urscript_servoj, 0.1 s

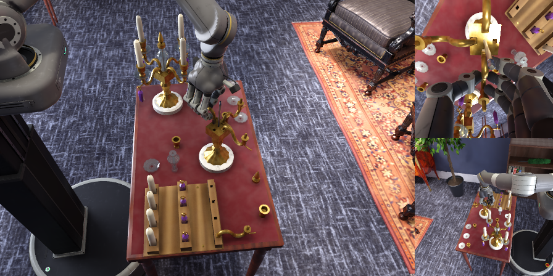R joints -46 66 -67 110 49 76 71, 550 -22 222, -7 2 -100, -82 -57 4, 6, tips 0 -15 174, 30 13 177, 0 15 178, -30 12 177. Torso joints 972. Base. Camera 421 -699 917, 12 62 -78, 98 -17 2
servoj([-0.8102, 1.1506, -1.1630, 1.9264, 0.8545, 1.3222, 1.2305])
rq_move(244)
set_thumb([0.000, -0.015, 0.174])
set_index([0.030, 0.013, 0.177])
set_middle([0.000, 0.015, 0.178])
set_ring([-0.030, 0.012, 0.177])
set_torso([0.972])
set_base([0.000, 0.000, 0.0000])

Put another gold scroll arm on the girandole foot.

servoj([-0.8076, 1.1621, -1.1517, 1.9283, 0.8747, 1.3103, 1.2274])
rq_move(255)
set_thumb([0.000, -0.002, 0.169])
set_index([0.030, 0.006, 0.175])
set_middle([0.000, 0.004, 0.174])
set_ring([-0.030, 0.006, 0.175])
set_base([0.000, 0.000, -0.0001])
